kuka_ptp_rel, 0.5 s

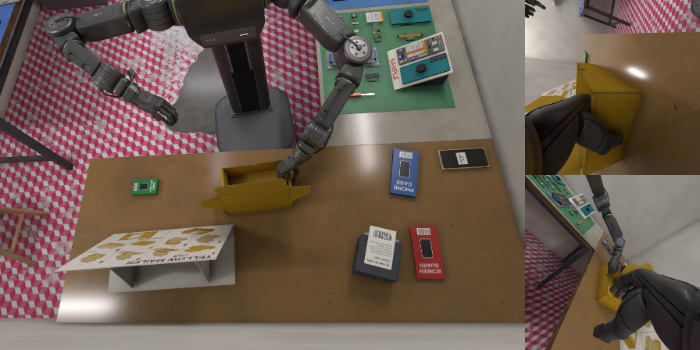R joints 103 91 -97 132 111 -46 -38, 401 -233 197, 27 12 -96, 33 92 21, 55, tips 13 5 104, 18 73 105, 3 73 105, -11 74 102, -23 76 91. L joints 66 41 -78 82 91 -40 -80, 624 126 30, 59 -2 -81, 12 99 7, 5, tips 13 -28 104, 16 -46 106, 3 -45 104, -11 -43 102, -23 -43 92. Torso joints 662. Base. Camera 1021 98 1089, -38 -5 -92, 12 99 -11

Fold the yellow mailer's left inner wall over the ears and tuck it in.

R: PTP_REL {A1 0.00, A2 0.05, A3 0.01, A4 0.03, A5 0.02, A6 -0.01, A7 -0.02}
R: GRIP(55.3)
L: PTP_REL {A1 0.01, A2 0.03, A3 -0.01, A4 0.07, A5 -0.05, A6 0.01, A7 0.07}
L: GRIP(11.3)
L: SET_thumb({thumb_x -1.0, thumb_y 16.9, thumb_z 4.3})
L: SET_index({index_x -1.0, index_y -12.9, index_z 4.4})
L: SET_middle({middle_x -0.3, middle_y -6.6, middle_z 1.2})
L: SET_ring({ring_x -0.7, ring_y -7.0, ring_z 1.9})
L: SET_little({little_x 0.1, little_y -3.2, little_z 0.0})
